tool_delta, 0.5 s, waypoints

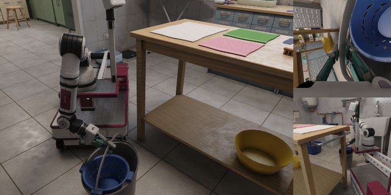R -160 745 806, 84 51 -19, -50 86 10, 14. Camera 1178, 1 50 87, 100 -1 0

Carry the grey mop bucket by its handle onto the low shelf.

R371360510503474485486
